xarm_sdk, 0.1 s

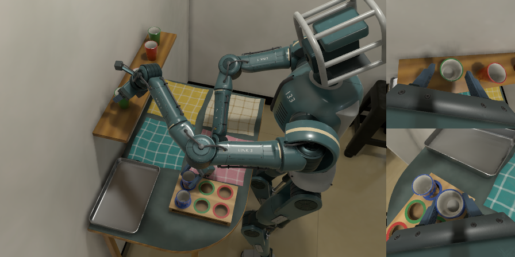R 418 183 838, 45 45 -77, 72 -70 0, 55. L 691 78 1159, 61 -19 -77, -29 -96 0, 73. Base. Camera 239 876 2064, 14 -61 -78, -97 -26 2
right.set_servo_cartesian([418.3, 182.7, 838.3, 179.7, -39.5, 45.9])
right.set_gripper_position(427)
left.set_servo_cartesian([691.0, 77.9, 1158.8, 179.6, -40.1, -16.9])
left.set_gripper_position(561)
base.move(0.0, 0.0, 0.0)

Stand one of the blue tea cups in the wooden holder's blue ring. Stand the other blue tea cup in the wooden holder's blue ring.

right.set_servo_cartesian([419.6, 182.5, 829.3, 179.7, -39.6, 45.9])
right.set_gripper_position(398)
left.set_servo_cartesian([698.6, 74.8, 1145.0, 179.7, -40.1, -17.0])
base.move(-0.1, -0.1, 0.0)
